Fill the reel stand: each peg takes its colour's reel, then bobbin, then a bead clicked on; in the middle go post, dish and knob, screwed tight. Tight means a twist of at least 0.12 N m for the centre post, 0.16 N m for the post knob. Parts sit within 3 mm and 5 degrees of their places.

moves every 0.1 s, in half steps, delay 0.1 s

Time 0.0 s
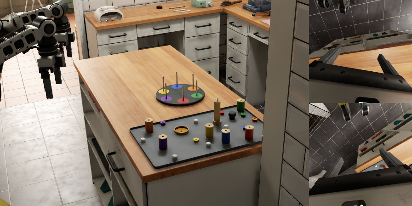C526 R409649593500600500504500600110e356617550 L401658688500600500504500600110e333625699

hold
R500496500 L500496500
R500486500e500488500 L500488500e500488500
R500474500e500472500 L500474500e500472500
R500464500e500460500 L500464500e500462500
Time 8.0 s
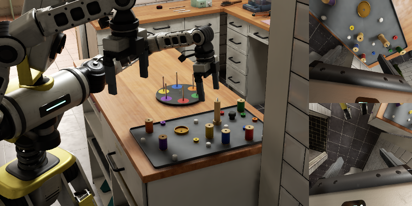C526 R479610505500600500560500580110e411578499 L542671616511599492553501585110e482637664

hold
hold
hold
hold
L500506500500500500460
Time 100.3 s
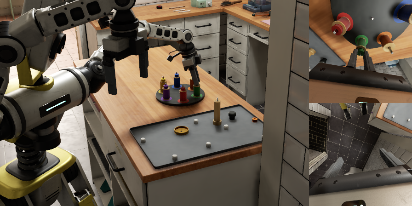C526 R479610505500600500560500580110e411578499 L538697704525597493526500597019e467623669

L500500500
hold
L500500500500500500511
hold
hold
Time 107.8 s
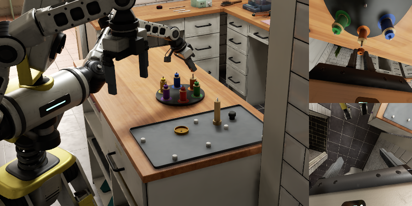C526 R479610505500600500560500580110e411578499 L535688724545587523455500589019e457617670

hold
L500508500
L500516500
L500518500
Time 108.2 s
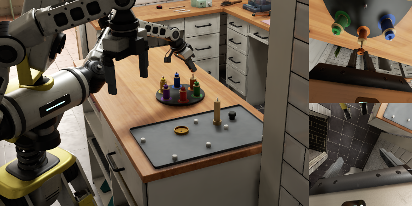C526 R479610505500600500560500580110e411578499 L536689724545587523455500589019e457617670

L500514500
L500512500
L500516500
L500522500
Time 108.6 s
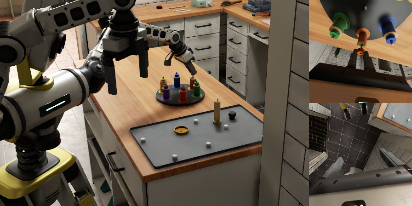C526 R479610505500600500560500580110e411578499 L536692724545586523454500589019e457619671

L500526500
L502518501
L500506500
hold
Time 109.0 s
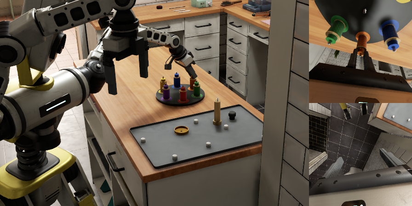C526 R479610505500600500560500580110e411578499 L536696724545587523454500589019e458621671

hold
L500500500500500500511
hold
hold
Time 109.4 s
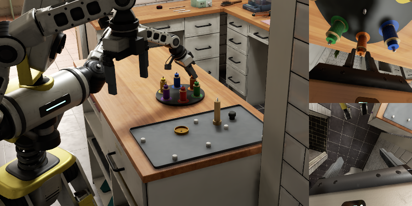C526 R479610505500600500560500580110e411578499 L536696724545586523454500589030e458621671

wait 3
L500472494499500502500e501476492
L500446483499500504500
L496446454497500507500
L497466424493500512500
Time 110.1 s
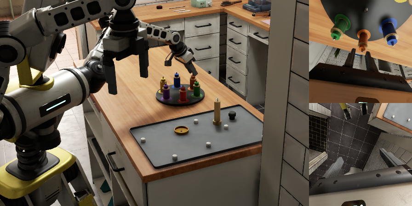C526 R479610505500600500560500580110e411578499 L535689721543588522454500589030e457613668

L498494408492500516500
L498518403492500516500
L496530402490500515500
L495530404490500515500e527472474
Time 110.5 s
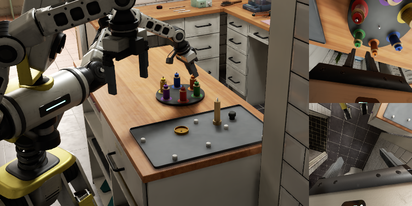C526 R479610505500600500560500580110e411578499 L535689701532593517454499589030e460603663

L495532404490502515500e532476471
L495532404492502516500e533482474
L495530404492500516500
L494530404490500515500
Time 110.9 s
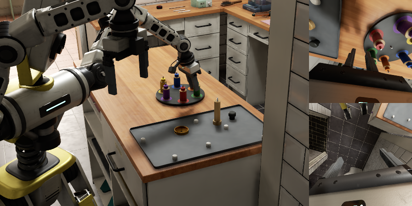C526 R479610505500600500560500580110e411578499 L534695682522597512455500589030e466600658

L494532404490500515500
L495530404492500516500
L497530405492500516500
L498528409492500516500e539508481
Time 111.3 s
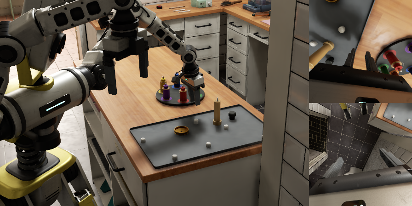C526 R479610505500600500560500580110e411578499 L532702661510599505454500589030e473599653

L496522426493500512500e532508482
L496516447495500509500e521508491
L498508471
hold
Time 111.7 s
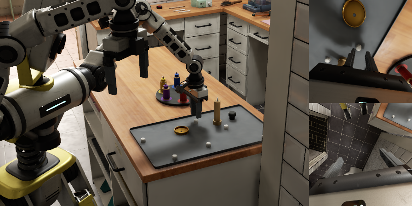C526 R479610505500600500560500580110e411578499 L531707644500600501454499589030e480601650

hold
hold
L502514501
L500528500
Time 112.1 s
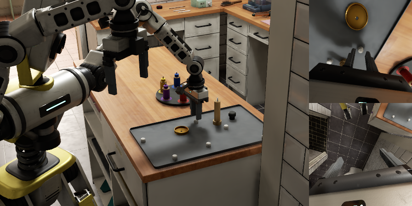C526 R479610505500600500560500580110e411578499 L531707643500600500454500589030e481601650

L499530502
L500522500
L500512500
hold
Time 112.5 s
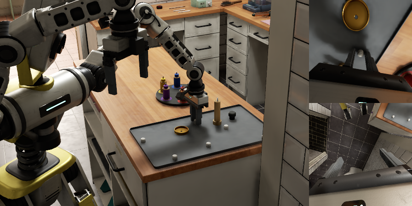C526 R479610505500600500560500580110e411578499 L531713643500600500454500589030e483604651

hold
L500500500500500500470
hold
hold
hold
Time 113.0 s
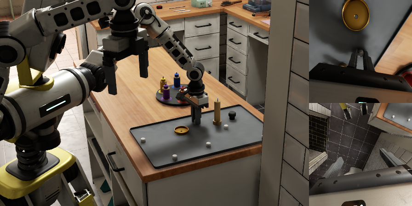C526 R479610505500600500560500580110e411578499 L531713643500600500454500589016e483605651

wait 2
L503488527
L505476555
L506466575
L509462585
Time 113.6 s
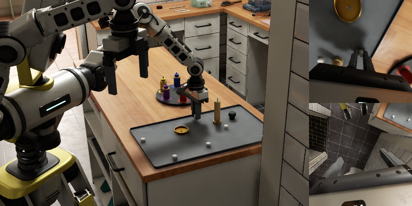C526 R479610505500600500560500580110e412578499 L532710651500600500454500589016e481605653

L509462589
L507462588e486506514
L507462588e491508512
L509460589e495516513
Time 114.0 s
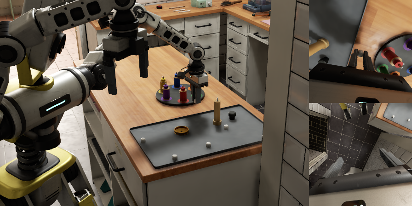C526 R479610505500600500560500580110e411578499 L534701671500600500455500589016e476606657

L509460589e499524515
L509462589e504528512
L507464588
L509466585e514550514
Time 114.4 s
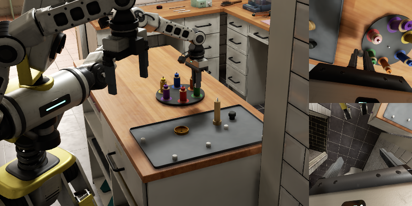C526 R479610505500600500560500580110e411578499 L536692691500600500455500589016e475611660

L506482569
L506498547
L503502525
hold
